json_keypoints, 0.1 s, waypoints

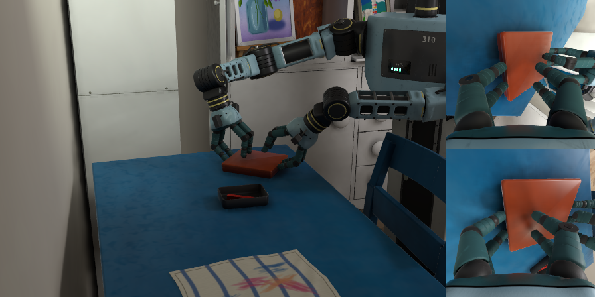R 532 -344 34, -6 36 -93, -15 92 37, 39, tips 18 -30 131, 19 25 131, -19 26 130, -19 -30 131. L 514 -232 44, 11 -70 -71, 12 -70 70, 44, tips 19 31 131, 19 -30 131, -19 -30 131, -19 30 131. Camera 1789 467 570, -78 -53 -33, -56 83 -2
{"right": {"points": [538.4, -387.3, 145.2, 535.9, -370.7, 22.9, 527.2, -316.9, 44.4], "thumb": [18.5, -30.0, 130.9], "index": [18.6, 24.8, 131.0], "middle": [-18.6, 25.9, 130.5], "ring": [-18.6, -30.4, 130.8]}, "left": {"points": [500.8, -148.6, 129.2, 517.9, -254.6, 66.6, 510.3, -209.7, 21.4], "thumb": [18.6, 30.6, 131.3], "index": [18.6, -29.8, 130.9], "middle": [-18.6, -29.8, 130.5], "ring": [-18.6, 30.2, 131.1]}}

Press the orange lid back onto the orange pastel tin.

{"right": {"points": [533.4, -358.5, 142.4, 535.2, -366.3, 19.5, 526.6, -312.5, 28.4], "thumb": [18.5, -26.7, 131.6], "index": [18.6, 24.4, 131.1], "middle": [-18.6, 26.0, 130.4], "ring": [-18.6, -27.4, 131.3]}, "left": {"points": [499.8, -149.9, 127.1, 516.6, -255.5, 64.5, 509.3, -212.3, 20.4], "thumb": [18.6, 30.8, 131.3], "index": [18.6, -26.1, 130.3], "middle": [-18.6, -27.7, 131.5], "ring": [-18.6, 30.6, 131.2]}}
